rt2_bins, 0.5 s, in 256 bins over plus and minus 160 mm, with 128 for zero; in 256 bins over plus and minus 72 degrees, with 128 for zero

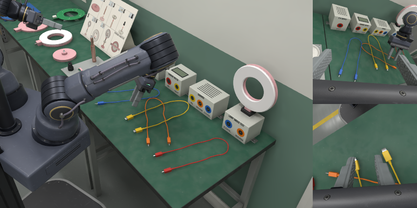R 381 -235 121, -46 18 -87, 63 75 -18, 32. L 372 143 345, 58 -70 -42, -57 -72 40, 110. Base. Camera -419 -875 934, 65 43 -63, 57 -82 2

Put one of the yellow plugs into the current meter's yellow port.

0 155 148 92 134 110 160 181 128 128 128 128 128 128 0 128 128 128
